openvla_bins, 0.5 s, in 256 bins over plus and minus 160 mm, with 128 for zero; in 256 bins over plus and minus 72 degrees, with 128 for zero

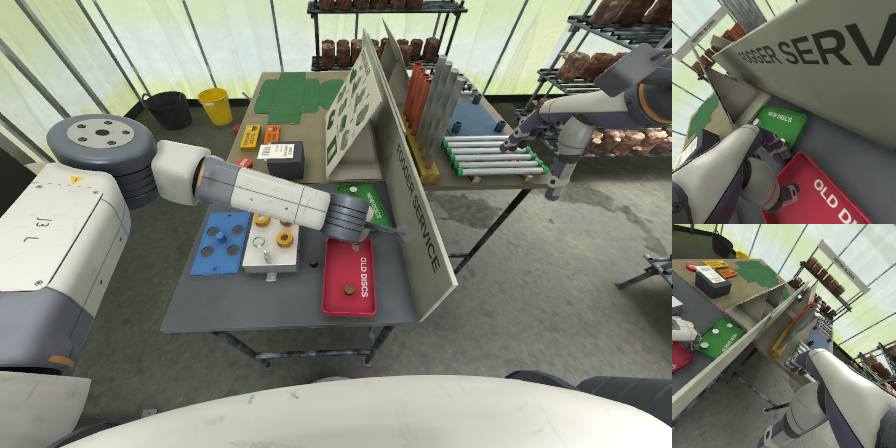R 307 -92 381, 0 61 79, -10 -79 61, 96, tips 15 -12 123, 21 106 124, 4 106 125, -13 107 122, -28 104 102. L 59 37 603, -1 62 78, -31 74 -59, 36, tips 15 -21 124, 23 -72 125, 6 -72 125, -10 -40 66, -21 -39 60. Base. Head -6 52. Camera 555, 0 -61 -79

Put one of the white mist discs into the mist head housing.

128 128 128 128 128 128 255 128 128 128 128 128 128 128 128 128 128 128 128 128 128 128 139 96 172 129 150 156 94 128 128 128 128 128 128 128 128 128 128 128 128 128 128 128 128 128 128 128 128
